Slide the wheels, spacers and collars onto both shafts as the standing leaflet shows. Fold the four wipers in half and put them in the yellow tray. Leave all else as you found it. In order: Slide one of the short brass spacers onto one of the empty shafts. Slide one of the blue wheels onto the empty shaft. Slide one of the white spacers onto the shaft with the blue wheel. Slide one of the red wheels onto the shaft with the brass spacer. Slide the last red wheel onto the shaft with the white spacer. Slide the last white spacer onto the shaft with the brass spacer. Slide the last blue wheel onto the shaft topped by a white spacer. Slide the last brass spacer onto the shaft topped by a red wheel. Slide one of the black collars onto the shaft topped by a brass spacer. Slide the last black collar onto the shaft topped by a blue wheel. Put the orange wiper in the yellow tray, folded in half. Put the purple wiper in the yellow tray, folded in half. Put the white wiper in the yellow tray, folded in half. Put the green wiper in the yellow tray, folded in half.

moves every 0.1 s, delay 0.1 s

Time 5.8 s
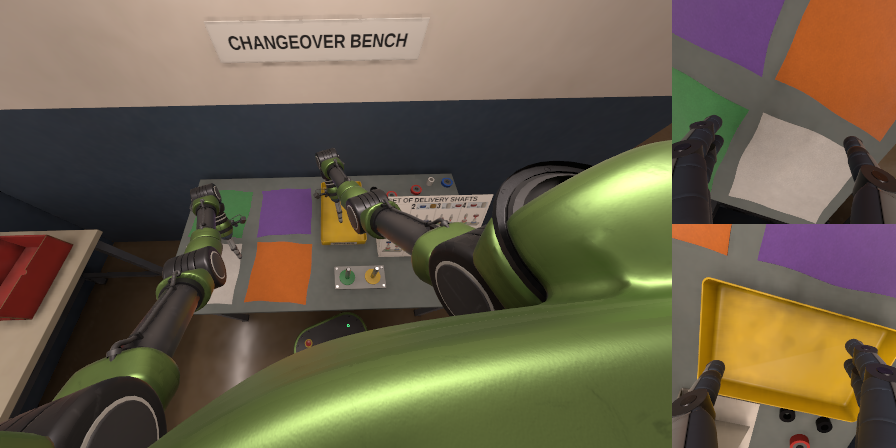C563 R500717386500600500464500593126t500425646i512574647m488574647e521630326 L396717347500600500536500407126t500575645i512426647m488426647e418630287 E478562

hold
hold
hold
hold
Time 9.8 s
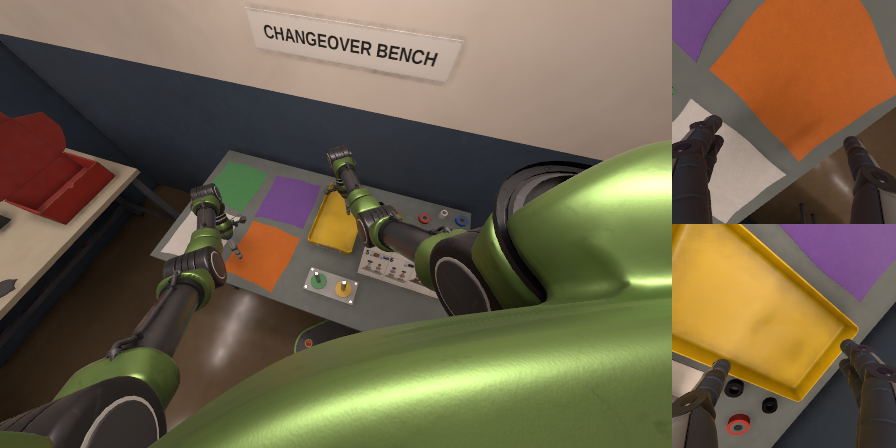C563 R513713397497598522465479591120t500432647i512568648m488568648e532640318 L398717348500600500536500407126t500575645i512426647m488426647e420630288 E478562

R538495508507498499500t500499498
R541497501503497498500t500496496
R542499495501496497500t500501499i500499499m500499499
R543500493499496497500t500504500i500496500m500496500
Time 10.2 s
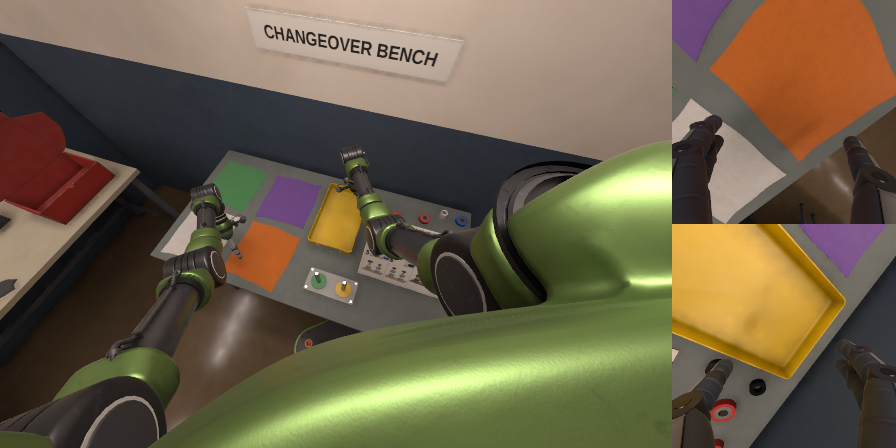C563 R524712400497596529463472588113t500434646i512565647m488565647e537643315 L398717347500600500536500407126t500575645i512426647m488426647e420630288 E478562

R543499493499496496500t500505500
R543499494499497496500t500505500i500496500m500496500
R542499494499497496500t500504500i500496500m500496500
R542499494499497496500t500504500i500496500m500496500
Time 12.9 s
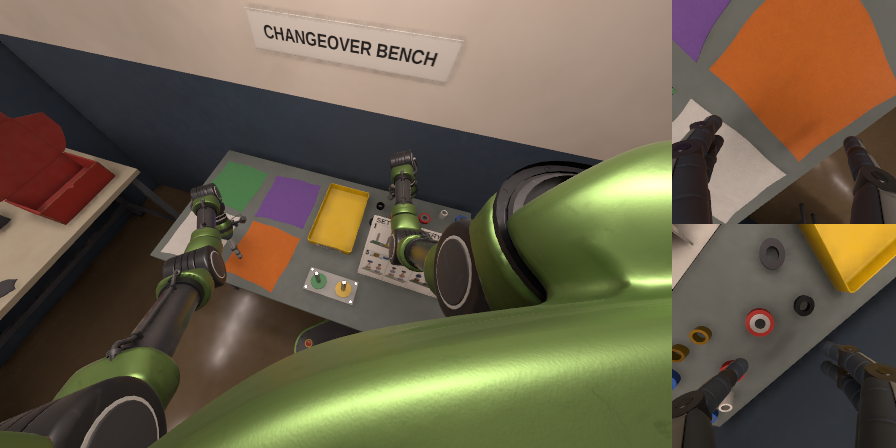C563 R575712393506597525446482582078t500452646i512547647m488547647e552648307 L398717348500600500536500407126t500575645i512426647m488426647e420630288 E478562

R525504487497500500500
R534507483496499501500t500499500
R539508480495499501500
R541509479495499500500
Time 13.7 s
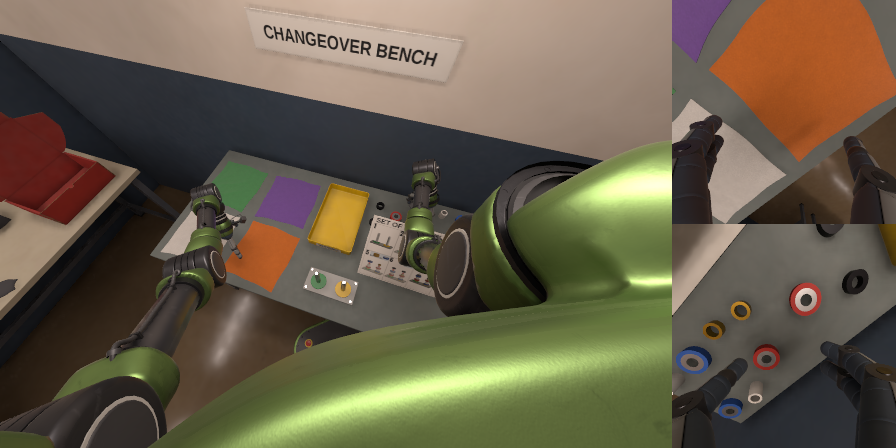C563 R599717381504599515445490583079t500451646i512548647m488548647e560648305 L397717348500600500536500407126t500575645i512426647m488426647e420630288 E478562

R540508480495499500500
R540508480495499500500t500499500i500501500m500501500
R540509479495499500500
R539509479495499500500
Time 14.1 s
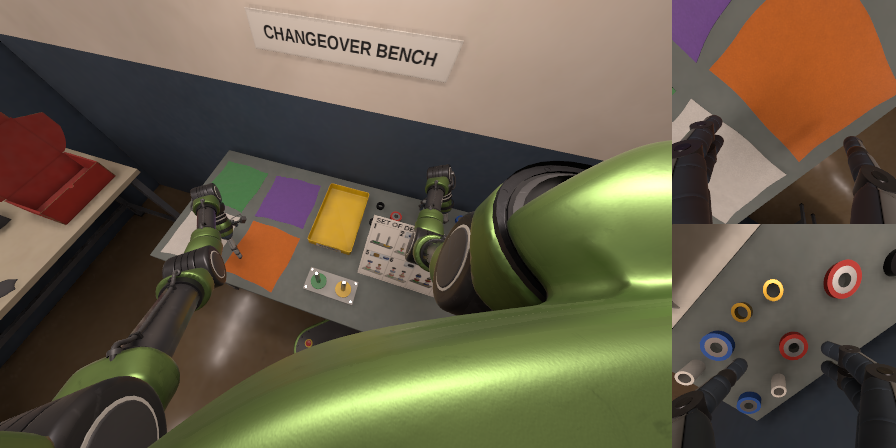C563 R612721374503600509444494582081t500451646i512548647m488548647e565646306 L397717348500600500536500407126t500575645i512426647m488426647e420630288 E478562

R534507482496499500500
R526505486497500500500
R515502491498500499500
R507500496499500499500
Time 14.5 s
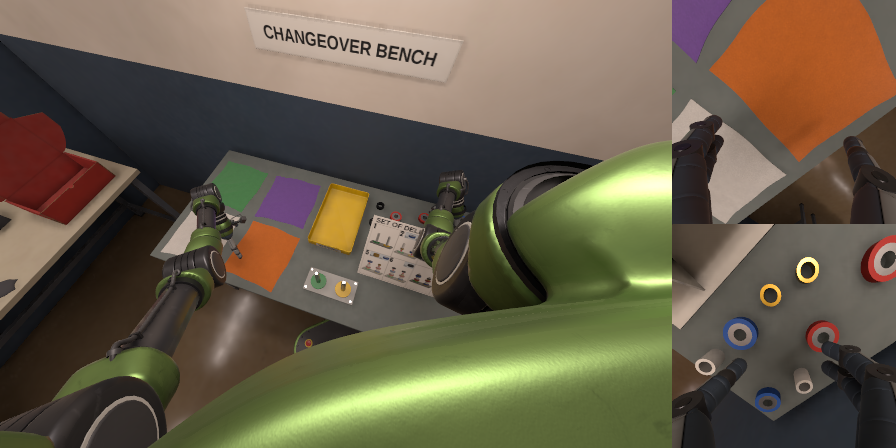C563 R622723369502600505443497582081t500450646i512548647m488548647e570644307 L397717348500600500536500407126t500575645i512426647m488426647e420630288 E478562

hold
hold
hold
R503502495500501500500
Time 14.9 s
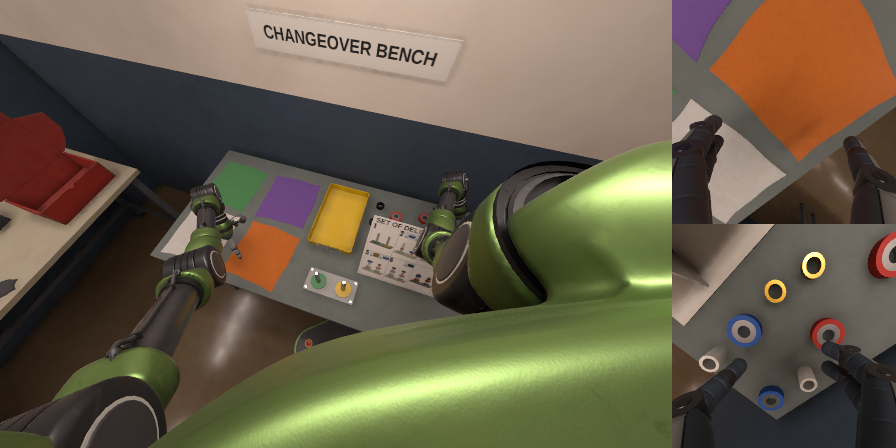C563 R623723369503600504443498582081t500450646i512548647m488548647e570644307 L397717348500600500536500407126t500575645i512426647m488426647e420630288 E478562

R507505490499503501500
R512510484499506501500
R516514480498507501500
R518517477498508501500
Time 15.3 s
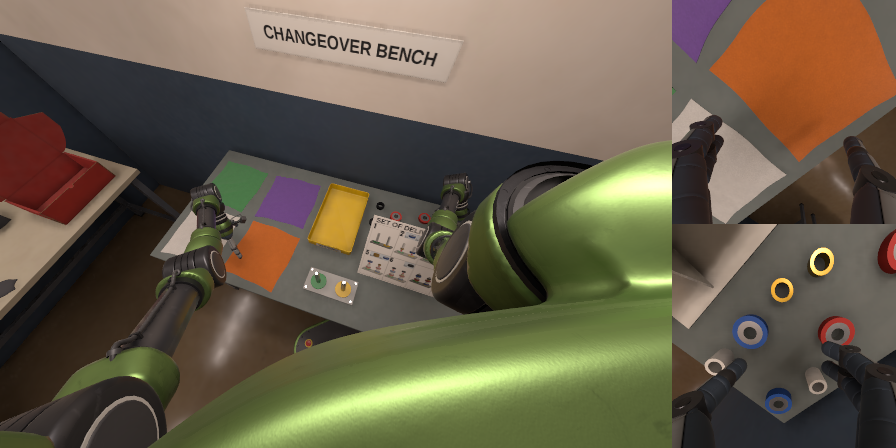C563 R626726365502600503448499585081t500450646i512548647m488548647e572644307 L397717348500600500536500407126t500575645i512426647m488426647e420630288 E478562

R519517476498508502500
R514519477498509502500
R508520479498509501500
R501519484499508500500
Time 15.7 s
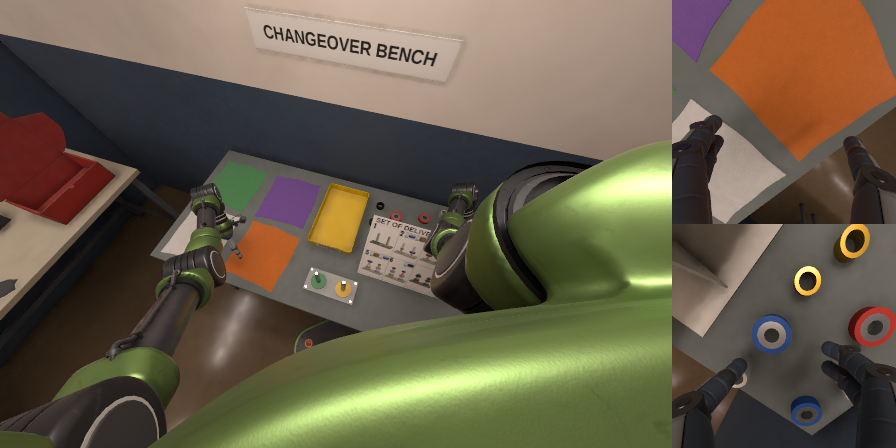C563 R631733357500600500456500590081t500450646i512548647m488548647e577641309 L397717348500600500536500407126t500575645i512426647m488426647e420630288 E478562

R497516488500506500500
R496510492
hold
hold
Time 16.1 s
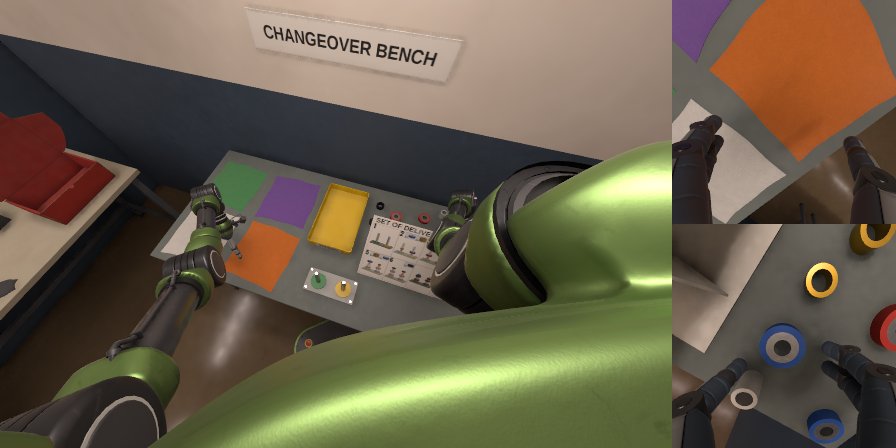C563 R630738354500600500461500592081t500450646i512548647m488548647e578641309 L397717348500600500536500407126t500575645i512426647m488426647e420630288 E478562

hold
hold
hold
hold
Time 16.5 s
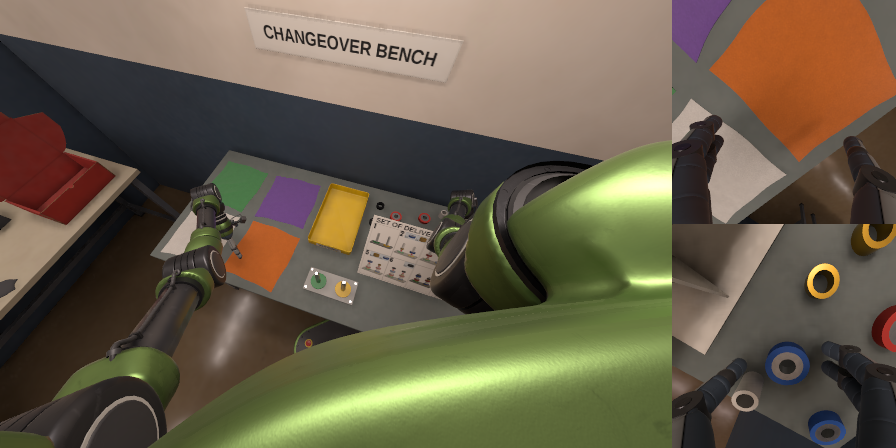C563 R630738354500600500461500592081t500450646i512548647m488548647e578641309 L397717348500600500536500407126t500575645i512426647m488426647e420630288 E478562

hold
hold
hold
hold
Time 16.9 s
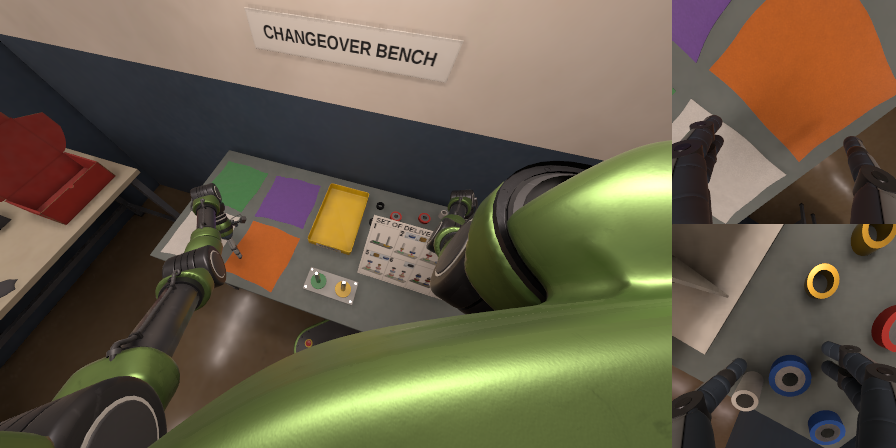C563 R630738354500600500461500592081t500450646i512548647m488548647e578641309 L397717348500600500536500407126t500575645i512426647m488426647e420630288 E478562

hold
R495497502500503500500t500501500i500499500m500499500
R489494506500506500500t500506500i500496500m500496500
R482490512500510500500t500502500i500498500m500498500
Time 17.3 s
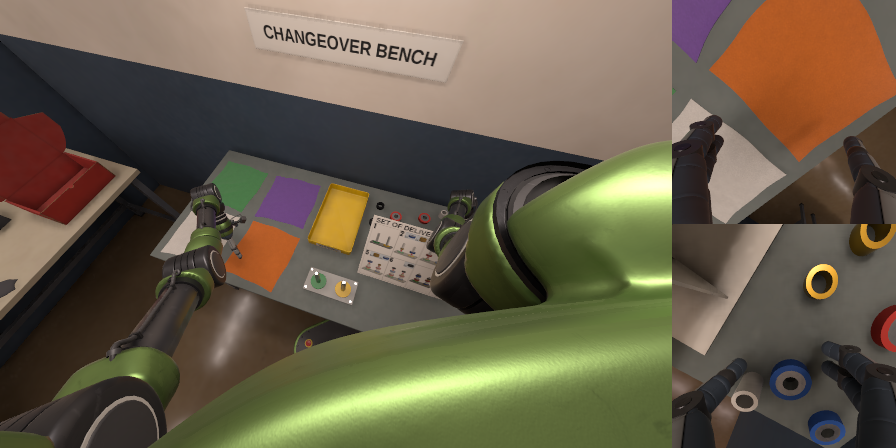C563 R630738355500600500463500593081t500451646i512548647m488548647e578641309 L397717348500600500536500407126t500575645i512426647m488426647e420630288 E478562

R476488516500513500500t500511500i500491500m500491500
R473488517500515500500t500502500i500497500m500497500
R473490515500517500500t500507500i500495500m500495500
R474494511500517500500t500498500i500500499m500500499
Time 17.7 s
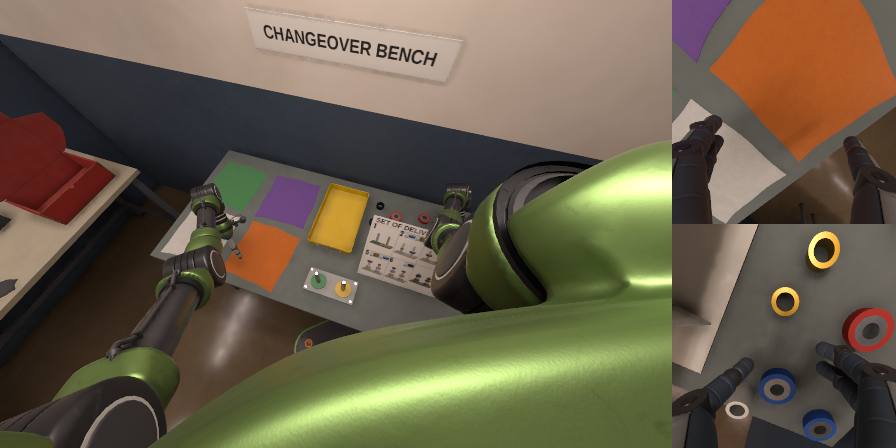C563 R621734361500600500479500598067t500458646i512542647m488542647e576640312 L397717348500600500536500407126t500575645i512426647m488426647e420630288 E478562

R474497507500517500500t500501500i500499500m500499500
R474499505500517500500t500499500
R474500505500518501500
R475500505500518501500t500504499i500496500m500496500
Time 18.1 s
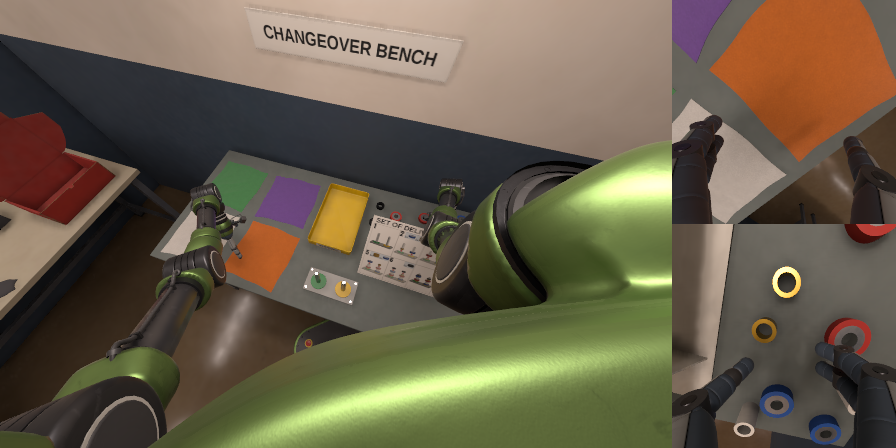C563 R613734364501600500500500600066t500458646i512542647m488542647e574639314 L397717348500600500536500407126t500575645i512426647m488426647e420630288 E478562

R475500505500517501500t500502500i500497500m500497500
R475499505500517500500t500507499i500495499m500495499
R475500505501517500500t500502500i500498500m500498500
R474502503501517500500t500505500i500497500m500497500
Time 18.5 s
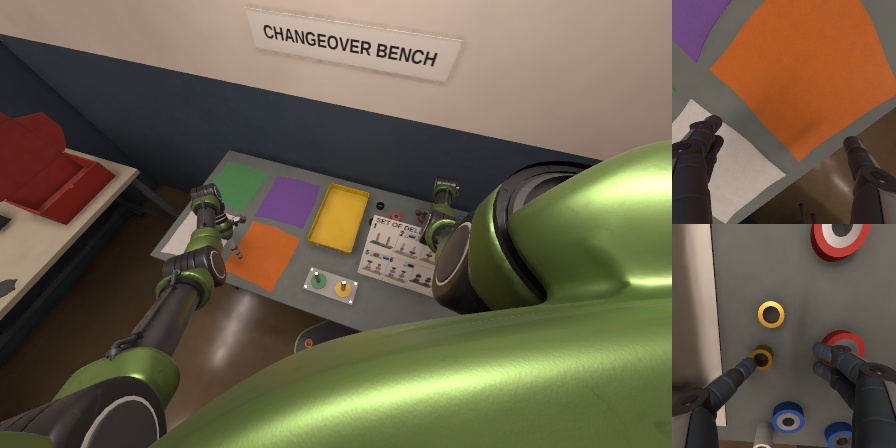C563 R604734367501600500520500598057t500463645i512537646m488537646e572639315 L397717348500600500536500407126t500575645i512426647m488426647e420630288 E478562

R474506500501517501500t500500501i500500501m500500501
R477508498500514501500t500499500i500499500m500499500
R481508496500511500500
R488506496500506500500
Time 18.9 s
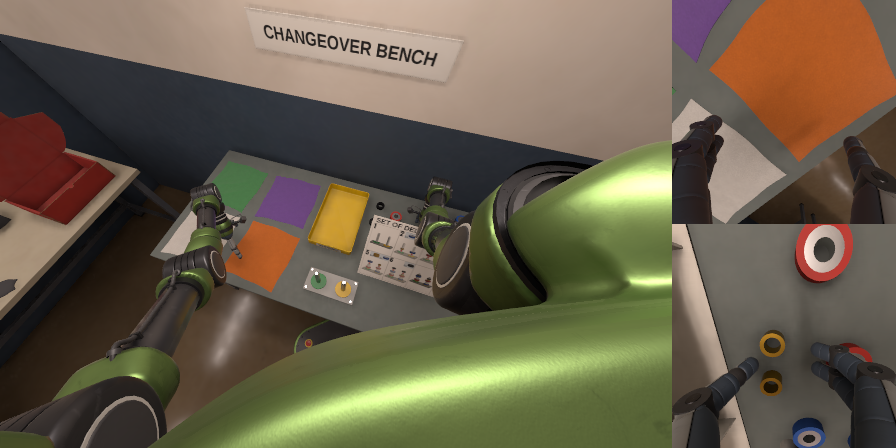C563 R597737367500600500537500593057t500463645i512537647m488537647e570641314 L397717348500600500536500407126t500575645i512426647m488426647e420630288 E478562

hold
hold
hold
hold
R497503497
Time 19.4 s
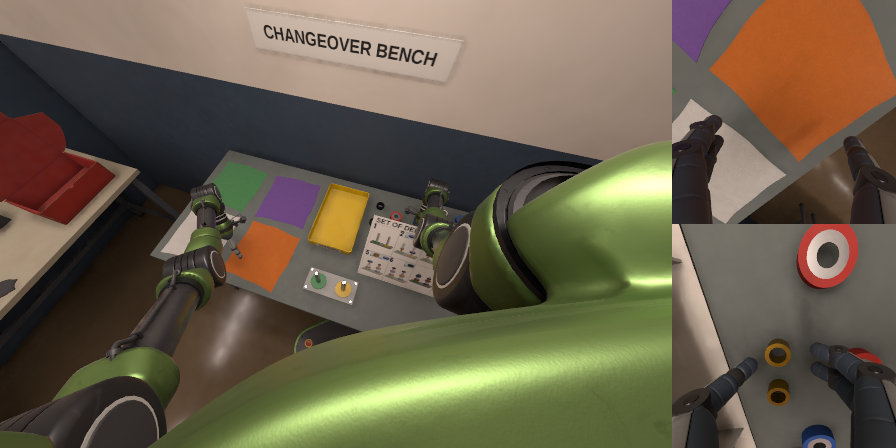C563 R595738366500600500539500592057t500462645i512536646m488536646e569641313 L397717348500600500536500407126t500575645i512426647m488426647e420630288 E478562

R495507496
R495510495501500501500
R496510495
R497509495
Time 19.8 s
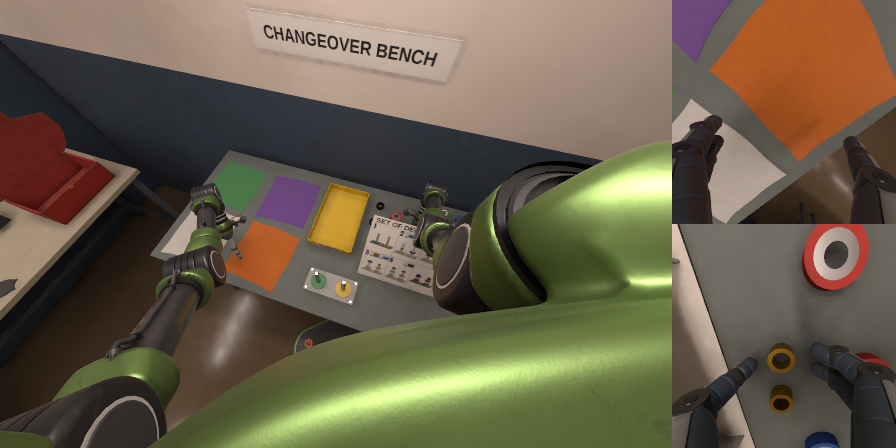C563 R594741366500600500539500592057t500462645i512536646m488536646e569641314 L397717348500600500536500407126t500575645i512426647m488426647e420630288 E478562

R498508495
hold
hold
hold
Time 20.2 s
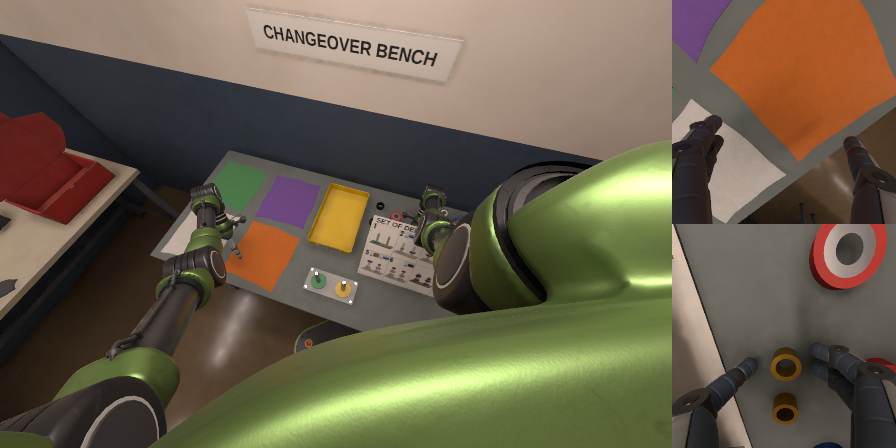C563 R593743365499600500539500592057t500462645i512536646m488536646e570640315 L397717348500600500536500407126t500575645i512426647m488426647e420630288 E478562

hold
Rt500508500i500492500m500492500
Rt500512500i500488500m500488500
Rt500512500i500488500m500488500
Rt500512500i500488500m500488500 L500499498
Rt500512500i500488500m500488500
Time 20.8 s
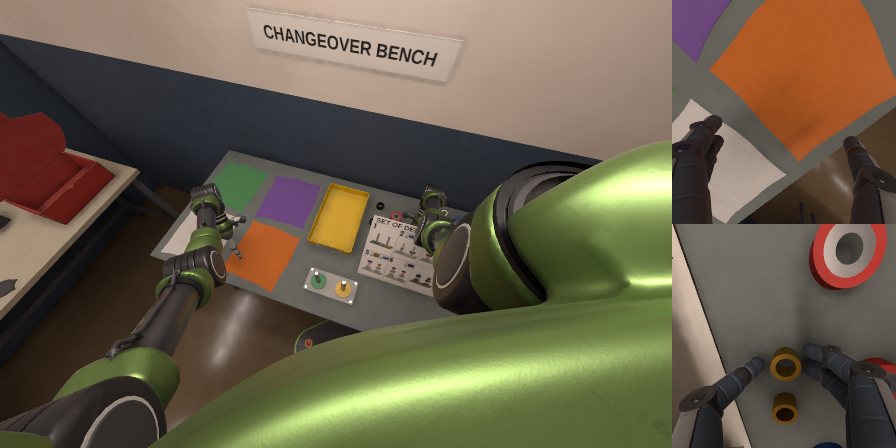C563 R593743365499600501539500592035t500473645i512526646m488526646e570640315 L397717348500600500536500407126t500575645i512426647m488426647e420630288 E478562

Rt500502500i500498500m500498500
Rt500504499i500497499m500496499
R499499498t500508496i500496498m500494497
Rt500510496i500494497m500492497
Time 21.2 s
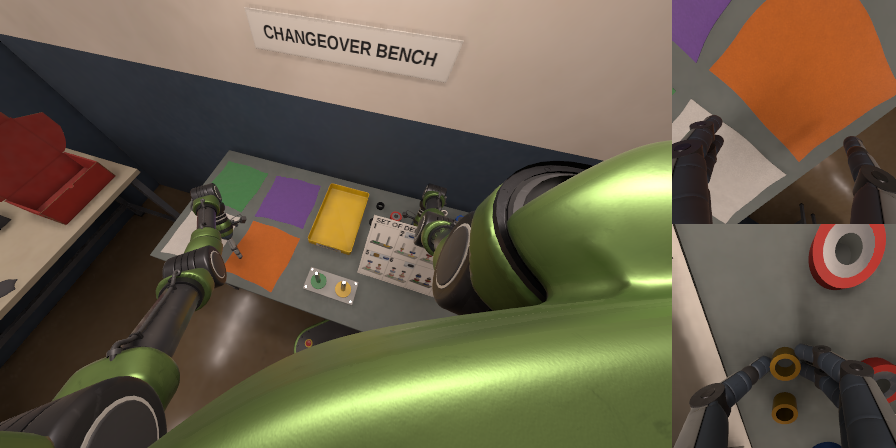C563 R593743365499600501539500592025t500478645i512520646m488522647e570640315 L397717348500600500536500407126t500575645i512426647m488426647e420630288 E478562

Rt500511496i500492498m500490497
Ri500492498m500489497
Rt500507498i500494499m500491498
hold
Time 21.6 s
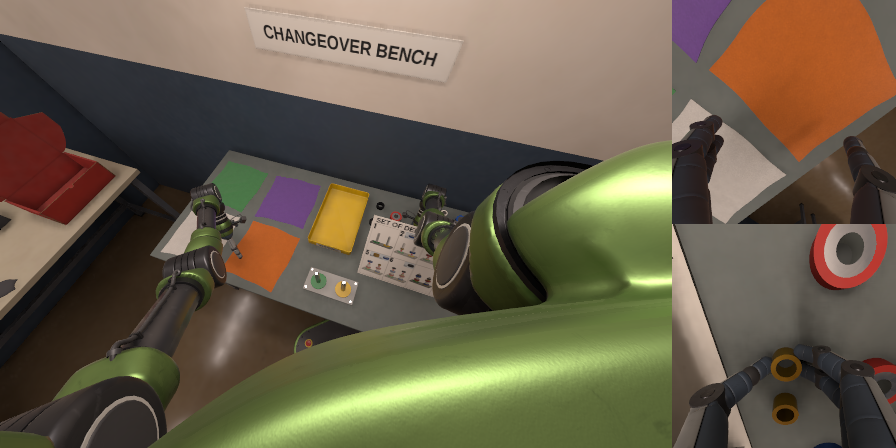C563 R593743365499600501539500592023t500480644i512519646m488521646e570640315 L397717348500600500536500407126t500575645i512426647m488426647e420630288 E478562

hold
R500493501500501499500
R500486504500502499500
R500479508500504499500
R499476510500506500500
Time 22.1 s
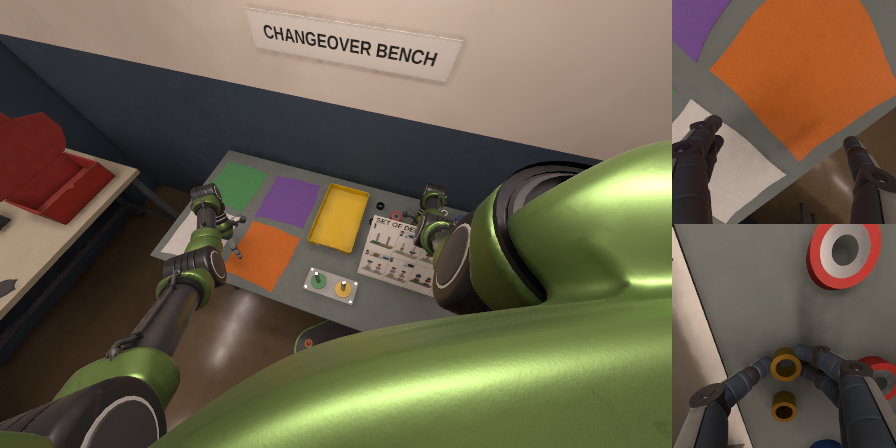C563 R594741366500600500540499592023t500480645i512519646m488521647e569641313 L397717348500600500536500407126t500575645i512426647m488426647e420630288 E478562

R495475514502511500500
R489476519504515500500
R482479521506518499500t500509498i500494498m500490497
R476482521507519499500t500510497i500493498
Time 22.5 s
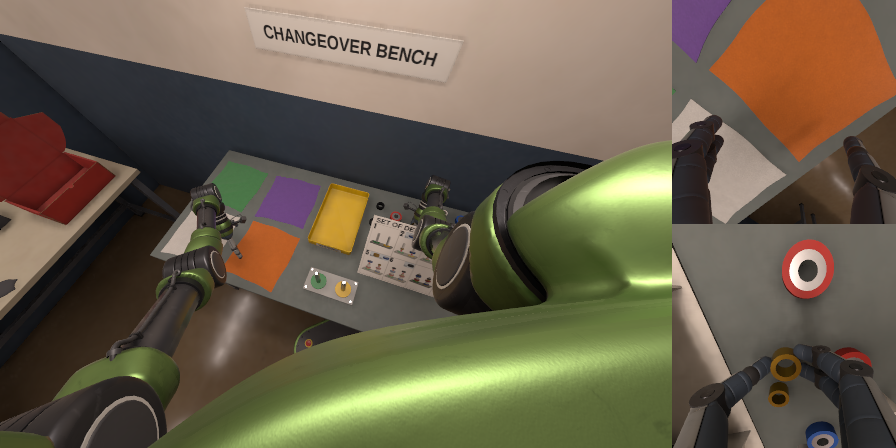C563 R592733371501600503552497585023t500480645i512519646m488521647e567643312 L397717348500600500536500407126t500575645i512426647m488426647e420630288 E478562

R471484516506518500500t500511496i500492497m500489496
R468483512506517501500
R462483509504516502500
R458483509503515502500
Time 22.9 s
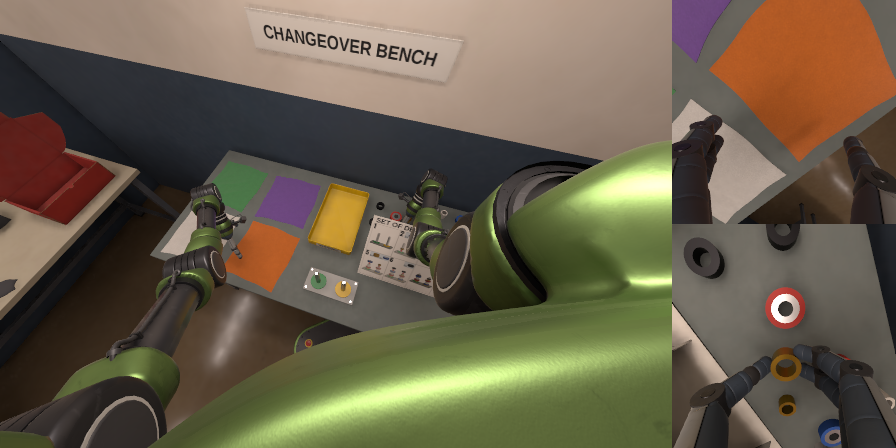C563 R584729377503600509567492574022t500480645i512518646m488521646e564645308 L397717348500600500536500407126t500575645i512426647m488426647e420630288 E478562

R453483509502514502500
R450484509502513503500
R447484509502513503500
R446485509502513503500
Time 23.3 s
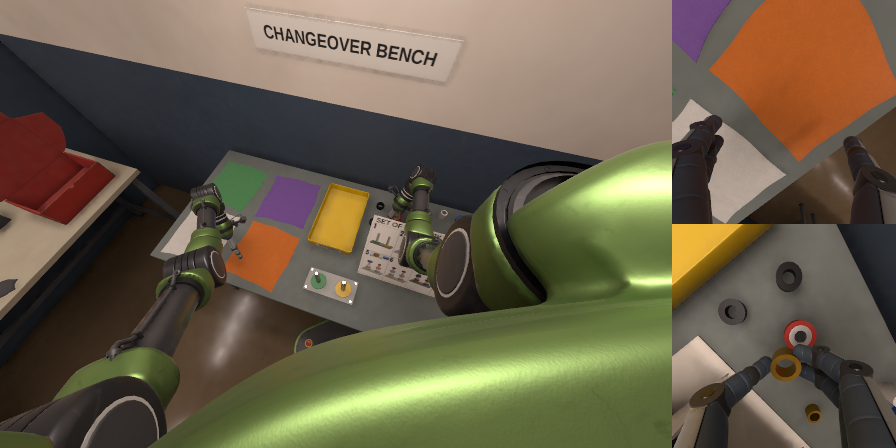C563 R567722382502599511580491560022t500480645i512518646m488521646e557649303 L397717348500600500536500407126t500575645i512426647m488426647e420630288 E478562

R447485509502513503500
R448485507502513503500
R449486504501511503500
R450486501500510502500
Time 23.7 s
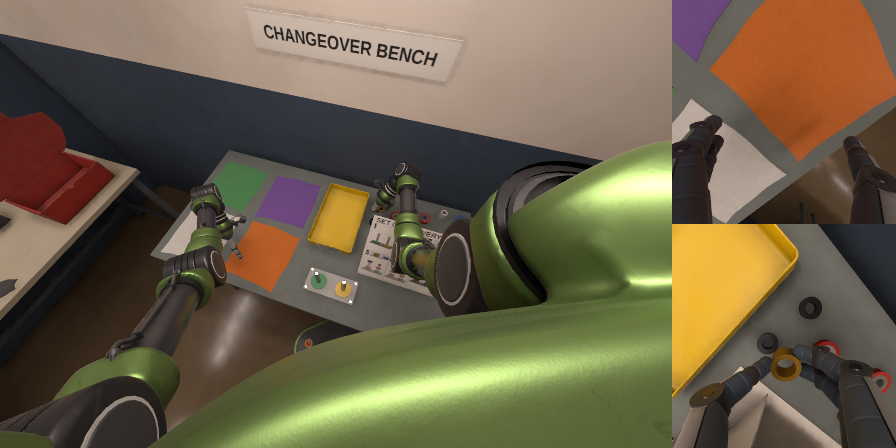C563 R549718385502599513588493546022t500480645i512518646m488521646e551651301 L398717348500600500536500407126t500575645i512426647m488426647e420630288 E478562

R450487495499508502500
R449487489498508502500
R449488483498507503500
R449488478498507503500
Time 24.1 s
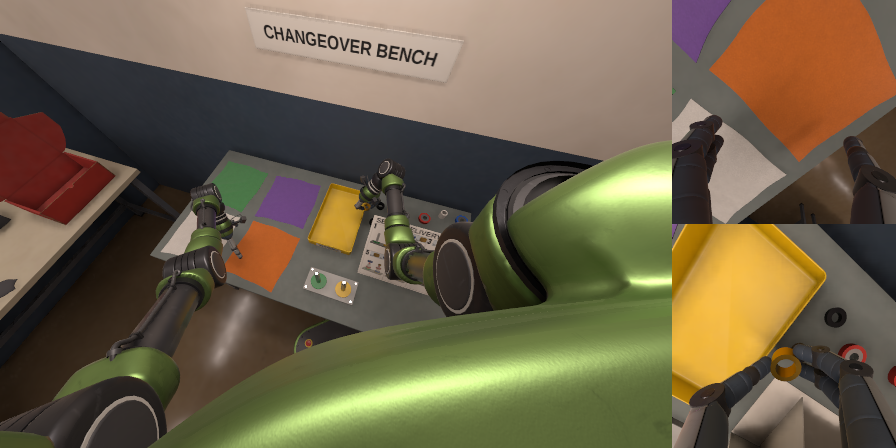C563 R532714384501599511593495537022t500480645i512518646m488521646e547652297 L398717348500600500536500407126t500575645i512426647m488426647e420630288 E478562

R451489473499507503500
R453488471499507503500
R458489470498507502500
R462490469497506502500
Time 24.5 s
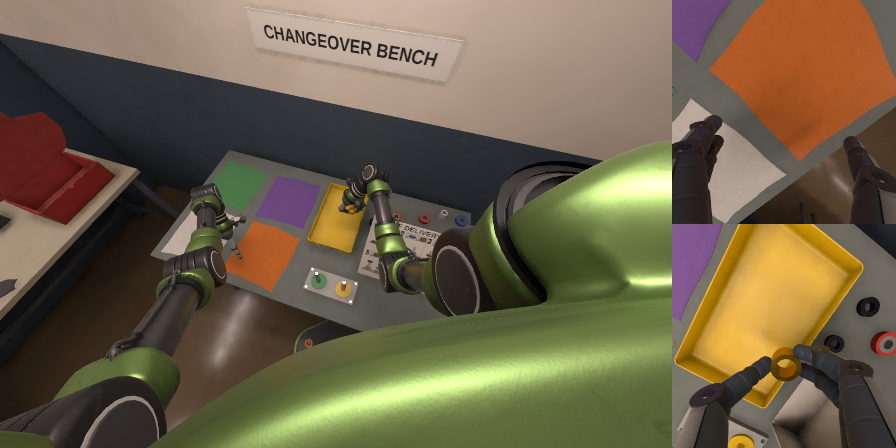C563 R515710376499600509595498530022t500480645i512518646m488521646e544655289 L398717348500600500536500407126t500575645i512426647m488426647e420630288 E478562

R465491467497504501500
R467491466497502500500
R468491463
R469491460497500499500
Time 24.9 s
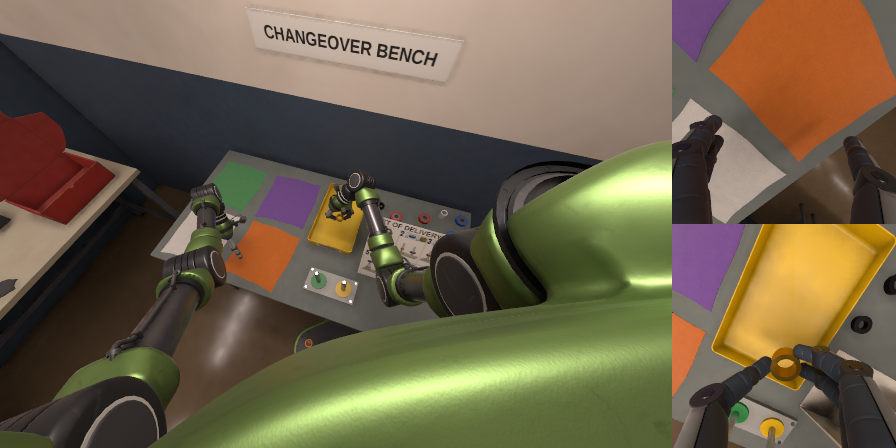C563 R503707366499600506597499525022t500480645i512518646m488521646e542656282 L398717348500600500536500407126t500575645i512426647m488426647e420630288 E478562

R470492457
R472492454497500500500
R474492452497500500500
R476492451497500500500
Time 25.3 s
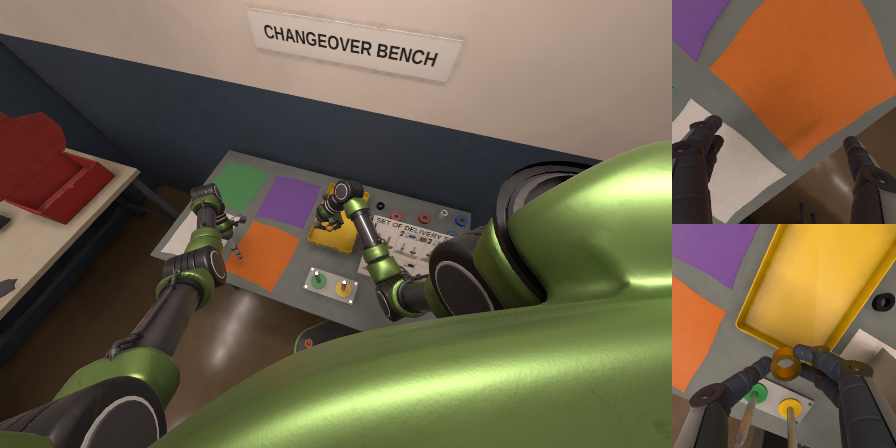C563 R493704352500600503597499525022t500480645i512518646m488521646e544657273 L398717348500600500536500407126t500575645i512426647m488426647e420630288 E478562

R481494456497500500500
R486495465
R493497478498499500500
hold
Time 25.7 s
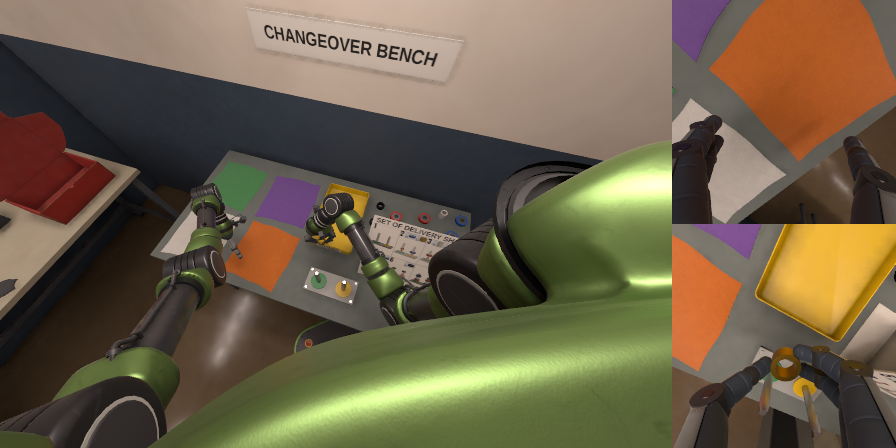C563 R486703338500600501597499525022t500480645i512518646m488521646e546658267 L398717348500600500536500407126t500575645i512426647m488426647e420630289 E478562

hold
hold
hold
hold
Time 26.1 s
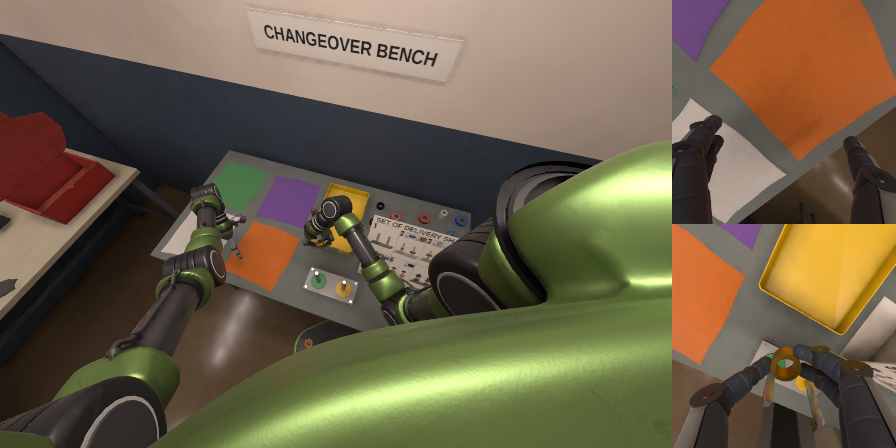C563 R485702336501600500597500526022t500480645i512518646m488521646e546658267 L398717348500600500536500407126t500575645i512426647m488426647e420630289 E478562

R500499499
R500499498
R500499492t500510497m500488496
R500499483
R499499471
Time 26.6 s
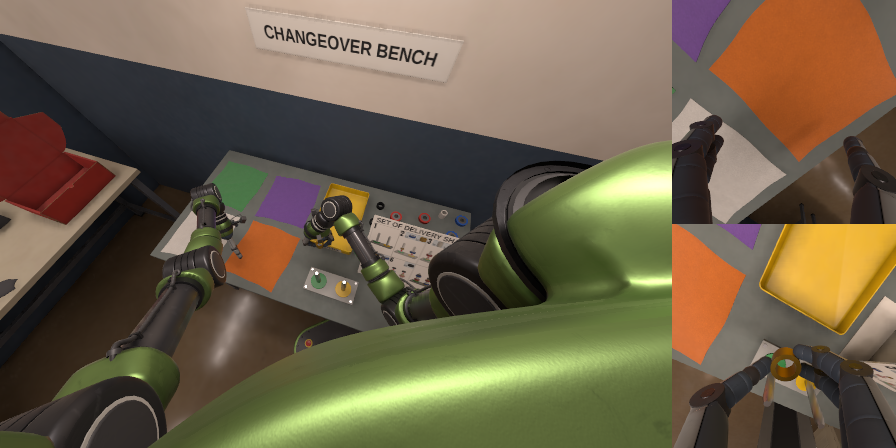C563 R485702335501600500597500526022t500480645i512518646m488521646e547658266 L398717348500600500536500407126t500575645i512426647m488426647e420630289 E478562

R498499462
R498498457
R498498454
R498498454
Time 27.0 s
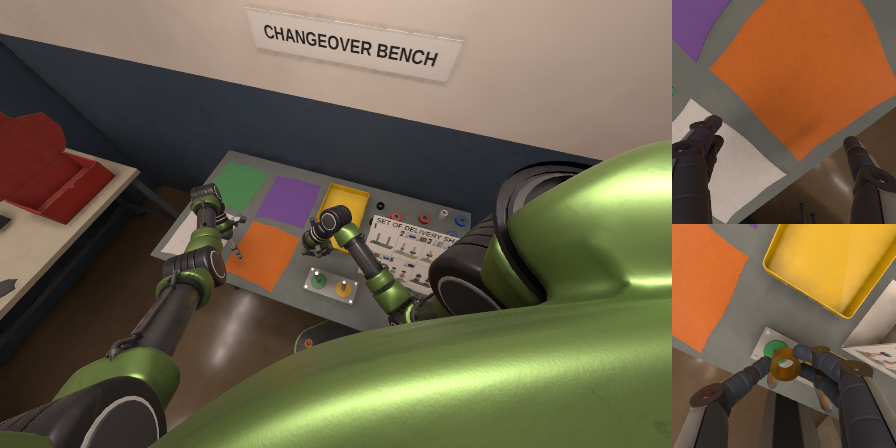C563 R484702323501600500597499526022t500480645i512518646m488521646e553657258 L398717348500600500536500407126t500575645i512426647m488426647e420630289 E478562

R498499455
R499499462500500501500
R499499470
R500499482
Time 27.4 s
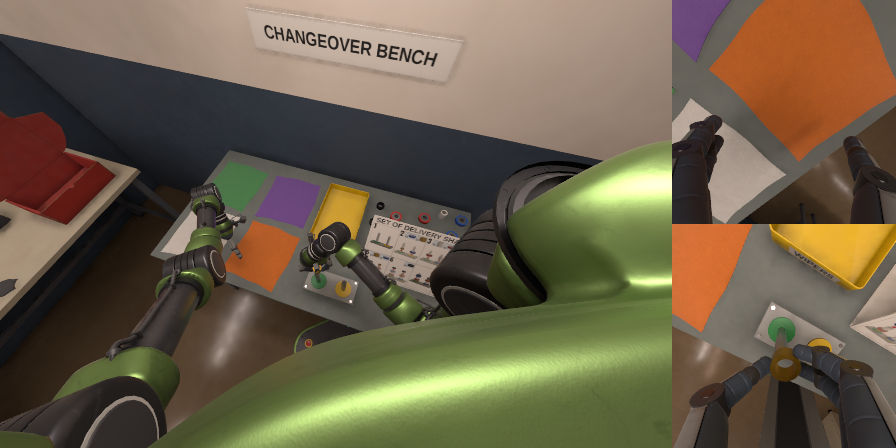C563 R483702309500600500597500526022t500480645i512518646m488520646e561656252 L398717348500600500536500407126t500575645i512426647m488426647e420630289 E478562

R500499491
hold
hold
hold
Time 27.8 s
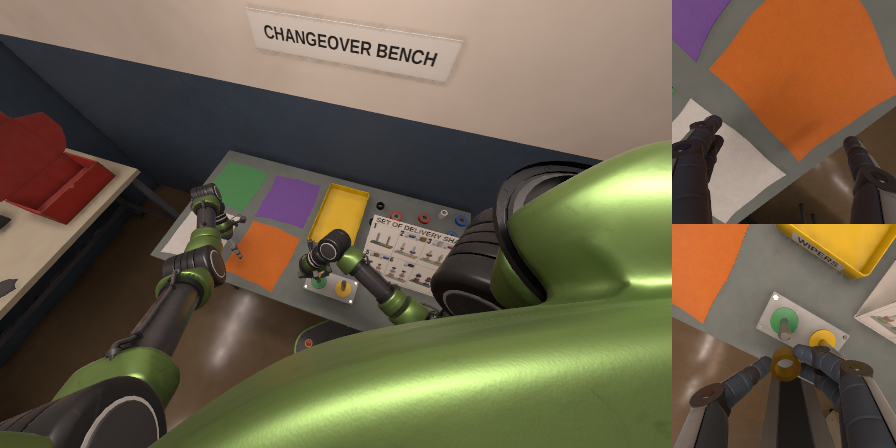C563 R483702306500600500597500526022t500480645i512518646m488520646e562655251 L398717348500600500536500407126t500575645i512426647m488426647e420630289 E478562

hold
hold
R501500499
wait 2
R500503503
R499507507
R498511510
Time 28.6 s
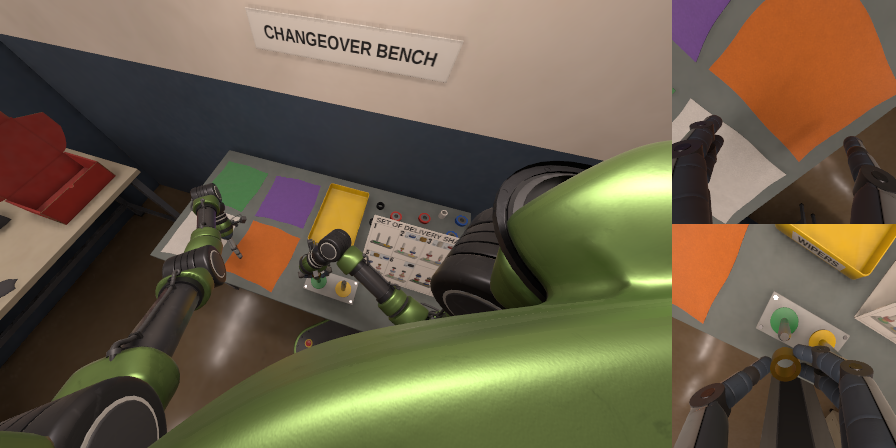C563 R483702307500600500597500526022t500480645i512518646m488520646e562655252 L398717348500600500536500407126t500575645i512426647m488426647e420630289 E478562

R498513509
R499513507
R500512504
R500509502
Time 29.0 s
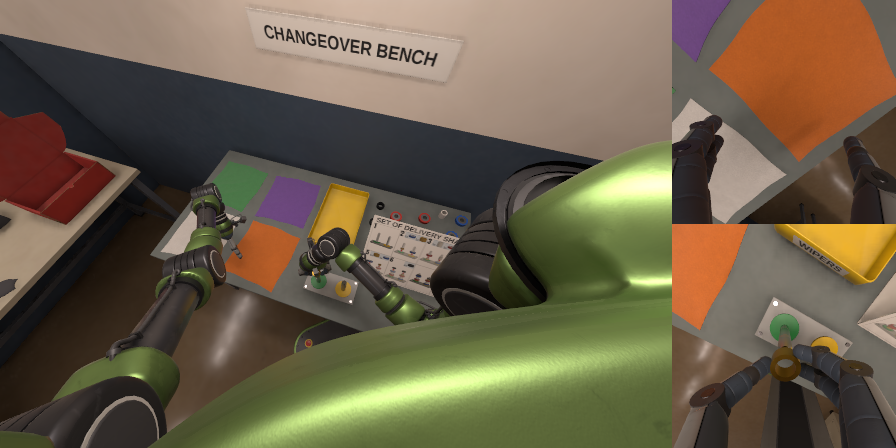C563 R482706310500600500597500526022t500480645i512518646m488520646e560656253 L398717348500600500536500407126t500575645i512426647m488426647e420630289 E478562

R500507500
R500506499
R501506499
R501507499
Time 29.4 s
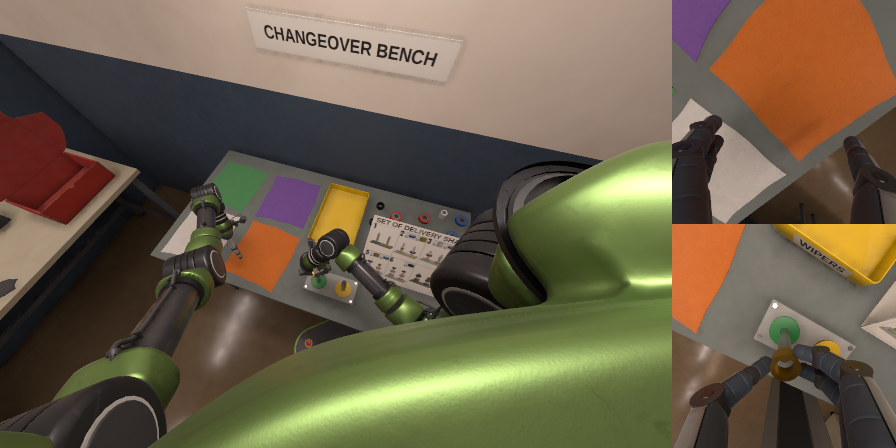C563 R482709311500600500597500526022t500480645i512518646m488520646e560656253 L398717348500600500536500407126t500575645i512426647m488426647e420630289 E478562

R501507499
R500507499
R500507499
R501508499
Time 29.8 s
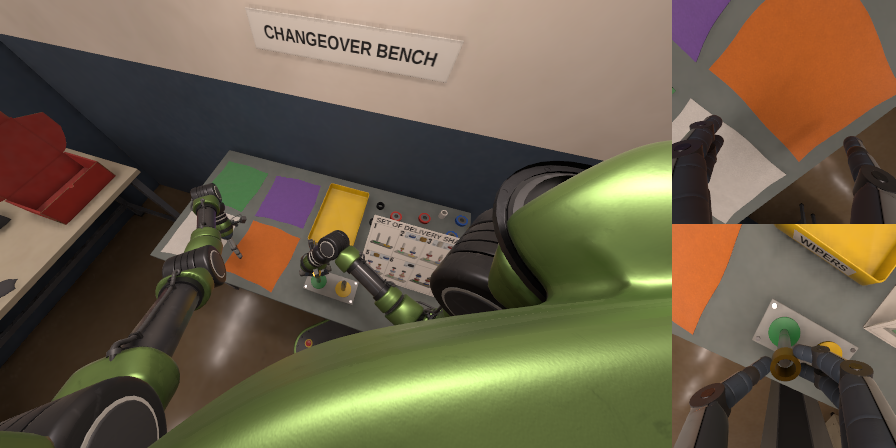C563 R482712311500600500597500526022t500480645i512518646m488520646e560656253 L398717348500600500536500407126t500575645i512426647m488426647e420630289 E478562

R501509499
R501510499
R501509499
R501507499
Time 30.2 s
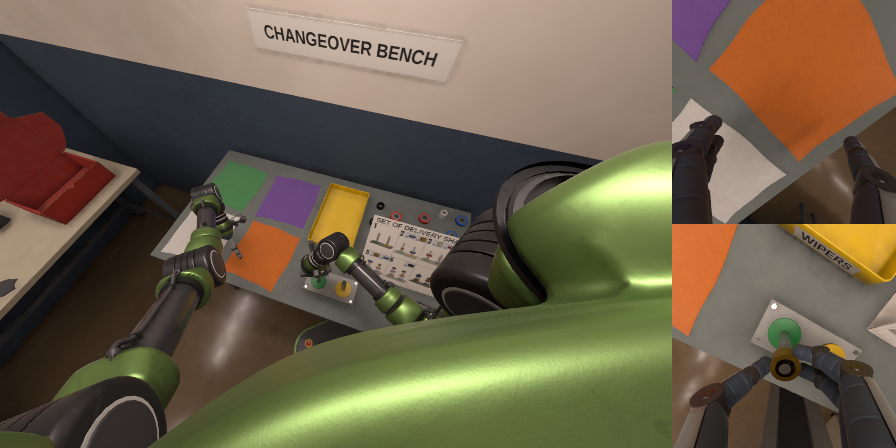C563 R482715311500600500597500526022t500480645i512518646m488520646e560656253 L398717348500600500536500407126t500575645i512426647m488426647e420630289 E478562

hold
Ri500494499
hold
hold
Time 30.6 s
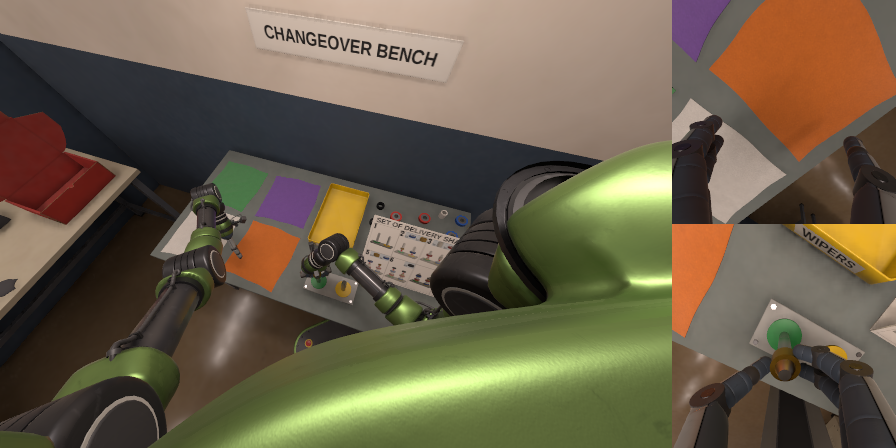C563 R482717311500600500597500526022t500480645i512518646m488520646e560656253 L398717348500600500536500407126t500575645i512426647m488426647e420630289 E478562

R500504498
R500509498
R500514498
R501516499
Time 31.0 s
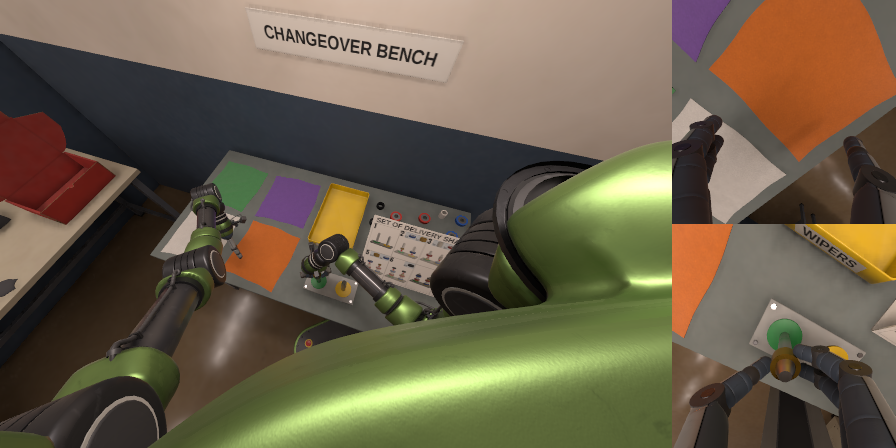C563 R482718311500600500597500526022t500480645i512518646m488520646e560656253 L398717348500600500536500407126t500575645i512426647m488426647e420630289 E478562

R501517499
R501518499
R501518499
R501518499
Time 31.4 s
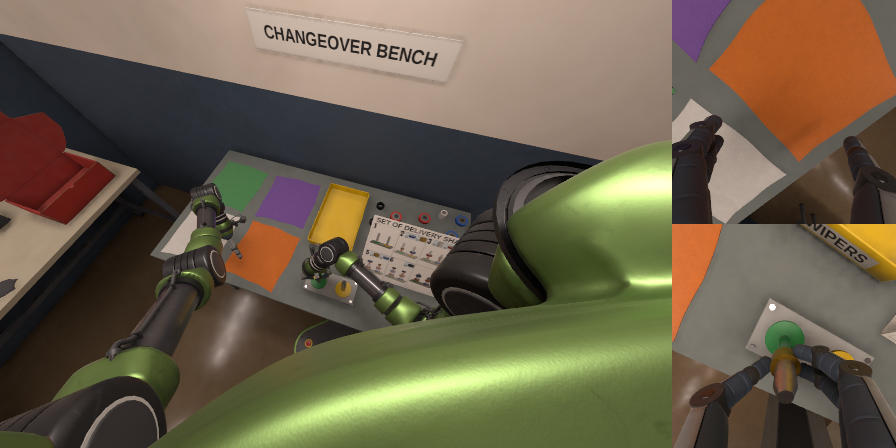C563 R482725310500600500597500526022t500480645i512518646m488520646e559656254 L398717348500600500536500407126t500575645i512426647m488426647e420630289 E478562

R501516499
R501514499
R501511499
R501509499
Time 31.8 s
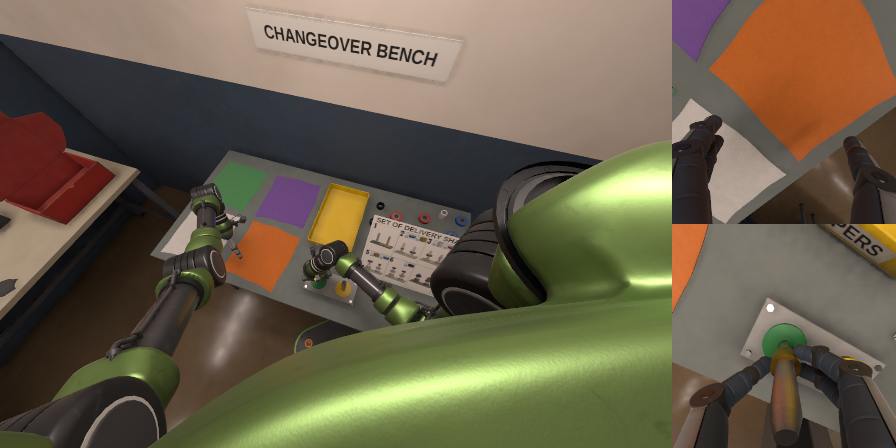C563 R482730311500600500597500526022t500480645i512518646m488520646e558656254 L398717348500600500536500407126t500575645i512426647m488426647e420630289 E478562

hold
R501503499
hold
hold
